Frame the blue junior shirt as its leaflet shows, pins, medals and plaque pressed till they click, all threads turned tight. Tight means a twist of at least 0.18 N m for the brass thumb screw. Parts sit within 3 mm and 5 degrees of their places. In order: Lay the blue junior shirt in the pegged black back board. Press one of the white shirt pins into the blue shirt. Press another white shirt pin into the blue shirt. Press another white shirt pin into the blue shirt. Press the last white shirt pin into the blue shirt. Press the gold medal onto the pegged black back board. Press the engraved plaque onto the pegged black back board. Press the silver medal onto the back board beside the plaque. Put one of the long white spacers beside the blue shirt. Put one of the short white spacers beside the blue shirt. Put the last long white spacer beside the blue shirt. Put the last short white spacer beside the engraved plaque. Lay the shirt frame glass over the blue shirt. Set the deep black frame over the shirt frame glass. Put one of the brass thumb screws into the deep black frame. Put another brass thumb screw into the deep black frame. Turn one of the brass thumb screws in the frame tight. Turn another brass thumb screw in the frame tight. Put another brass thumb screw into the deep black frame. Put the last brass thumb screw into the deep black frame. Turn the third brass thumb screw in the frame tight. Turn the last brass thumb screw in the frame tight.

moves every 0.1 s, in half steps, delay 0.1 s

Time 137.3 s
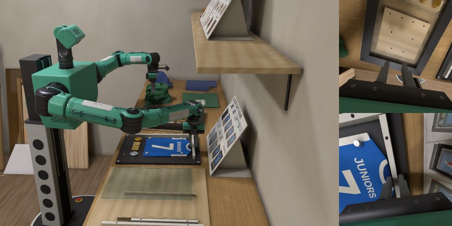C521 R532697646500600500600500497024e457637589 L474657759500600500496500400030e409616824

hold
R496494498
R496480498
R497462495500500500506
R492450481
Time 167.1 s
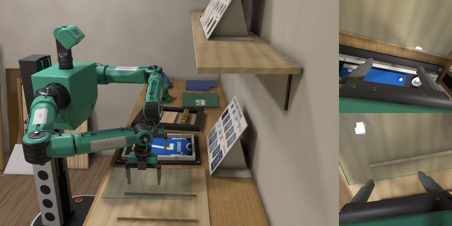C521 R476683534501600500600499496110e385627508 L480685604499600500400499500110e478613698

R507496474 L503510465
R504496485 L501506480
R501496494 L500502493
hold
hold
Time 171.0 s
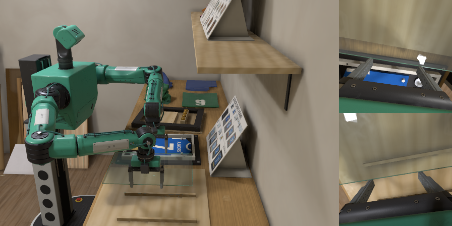C521 R479685537500600500600500496110e390628509 L482685609501600500400501504110e479613704

R511494615 L503494592e516492593
R508498607 L506496599e511494593
R507500601 L507498601498498501500e506496597
R508500600502498499500 L507498601e501494595
R510498602 L507500601500498500500
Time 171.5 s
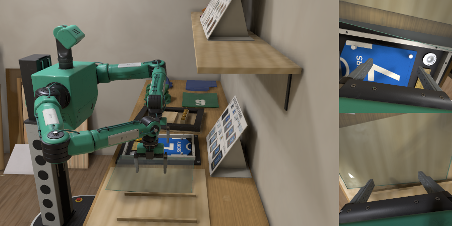C521 R481685565500600502600500496110e404630515 L484684635501600497400501504110e482610730

R510498602e565504536 L507498601
R508498600 L507498601
R508498600 L507498601
R508500600 L507500598e477500592
R509500597 L508500595e472494585
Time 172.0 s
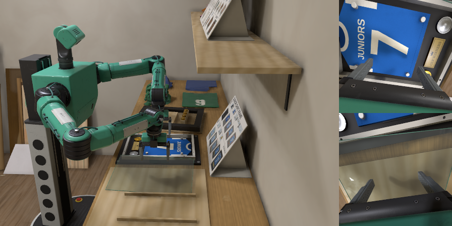C521 R484685590501600502600499497110e417631523 L486684659501600497400501503110e479609752

R507502591 L507502591
R506512575 L504512574
R505520554 L501520557
R500522533 L502522535
R499516517 L500516519
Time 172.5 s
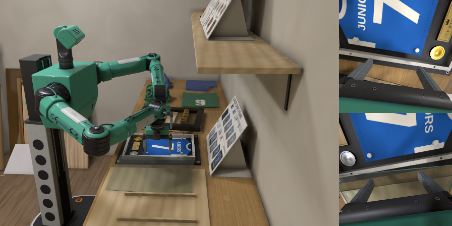C521 R486689613500600502600500497110e431636536 L488687682500600497400501503110e471611773

R500508507
L498500501
R497498499
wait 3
L497498499
L498498497
R497498499
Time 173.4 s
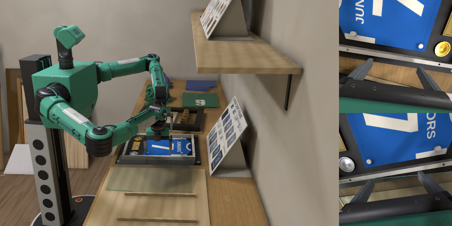C521 R487690614501600503600499497110e432636536 L488689683500600498400500503110e471612773

hold
hold
hold
R497486499 L497490499
R497474499 L497480499
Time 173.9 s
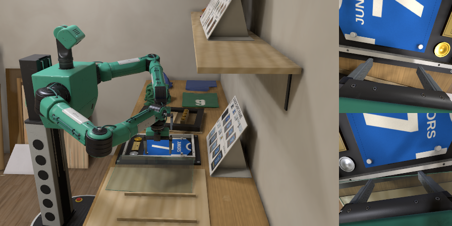C521 R486690614501600502600499497110e431636536 L488689683500600498400500503110e471611773

R498468501e506478501 L498472501
R498468501e507478503 L497474502
R500474500 L498480501
R497484499 L497486499
R497492499 L499492498
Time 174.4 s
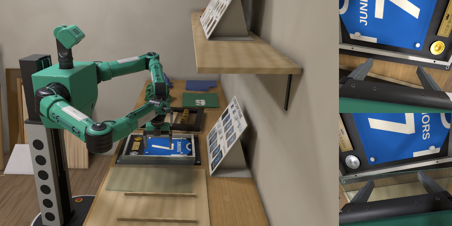C521 R486683614501600503600499497110e432632536 L488683683500600497400501503110e470609774

hold
hold
hold
B500499496
B499496485
L497498499 B499492469
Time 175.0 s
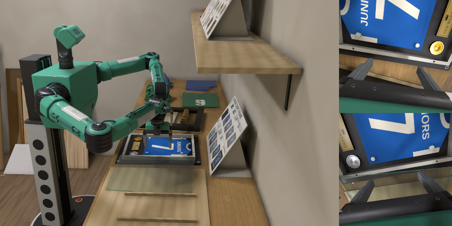C521 R486683613501600502600499497110e431632536 L488683683500600497400500503110e471609773

B498488454
B498484443
B497482436
R497498499 B497481432
B497482432
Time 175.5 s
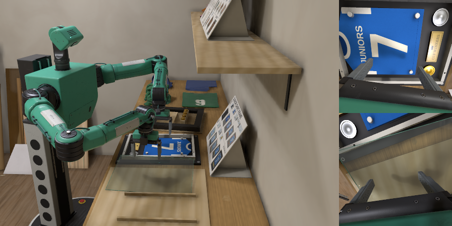C521 R472683584501600502598499479110e404632517 L486683652500600497402500521110e485609745

L498498501499500498500 B497483437
B498486446
B498489459
B499493474
B500497489
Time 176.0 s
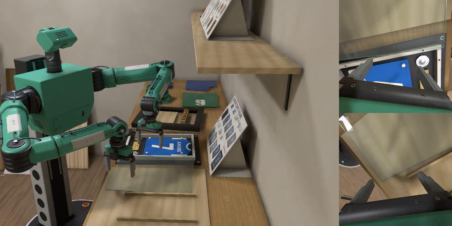C521 R446683551502600502591499458110e364632501 L475683614500600497409501542110e495609704

hold
hold
hold
hold
R497498499
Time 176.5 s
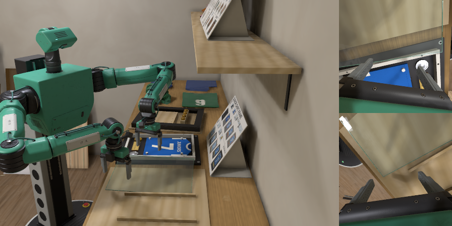C521 R445683550502600502590499457110e364632501 L475683613500600497410501543110e495609704

hold
hold
R497498507500506500500 L508498494500506500500
R493498514500514500500 L519498485500514500500
R491500523501522502500 L531500477503522501500
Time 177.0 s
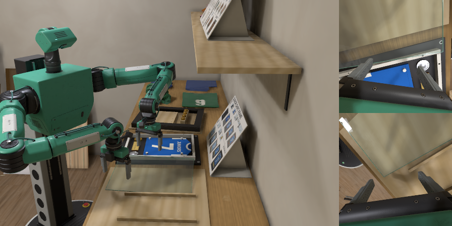C521 R445683552502600502588499452110e364632501 L477683611500600497412501548110e495609702

R490500528501528502500 L541500471503528501500
R489500534501532502500 L548502464503534501500
R487500535504536502500 L553502460502536499500
R487500535504538502500 L553500460502536499500e499500455
R487500538502536503500 L554498462503536501500
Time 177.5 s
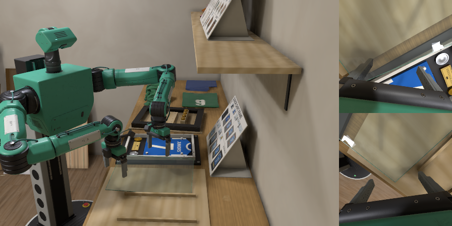C521 R442683559501600504571502430110e366634502 L489683603498600500428499570110e496611695

R487500538501536502500 L556498461503536501500
R488500537501536502500 L556502461502538499500
R488500537502536503500 L555502459502538499500
R488500537504536502500 L553500460502536499500
R487500538503536501500e512504507 L554500462502536499500e492506441
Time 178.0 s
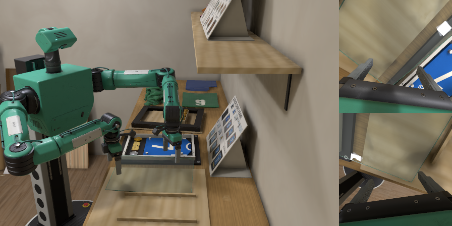C521 R439684570500600506540505409110e370637505 L506684591498600504460495591110e494613680

R487500538501538502500 L554500462503536498500
R488500537502538503500 L556498461503538498500
R488502537504536502500 L556500461502538499500
R489500534504534502500 L551502464502534499500
R489500531501530502500 L546500467502530499500
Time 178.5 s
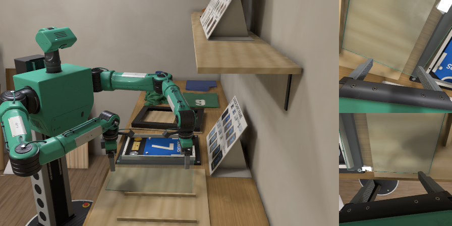C521 R436684579501600508510508401110e372638507 L520684581499600507490493599110e491615667

R489500527501524502500 L537498473502526499500
R490500521501520502500 L529498478502520499500
R494498513501514502500 L519498485500514500500
R497498509500508500500 L512498492499508498500
R497498507500504500500 L506500498499504498500
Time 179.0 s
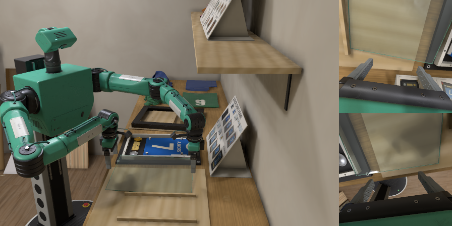C521 R435684584501600509490509401110e375640509 L528684574501600509510491599110e486619653

hold
L497498502
hold
R498502501 L498500501
R491516501 L503514501502500499500
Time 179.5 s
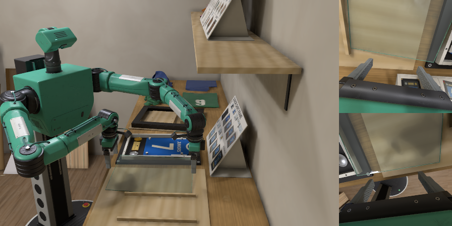C521 R434684585501600509490509401110e375640509 L529685574501600508511492599110e486619653

R487532502 L507532500e487520473
R484542501 L508542497e485528469
R484542501 L511542498e483530471
R489538502 L506538501
R495532503 L499532503
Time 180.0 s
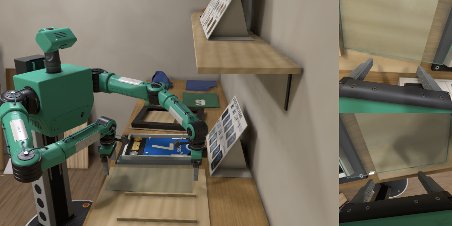C521 R431695585501600509490509401110e372646508 L531695573501600509511491599110e483625648

R499526503 L497524502
R503518501501500497500 L494518502
R507510500 L488508503501500502500
R510502501501502497500 L485500503
R513498501 L485496503499500503500
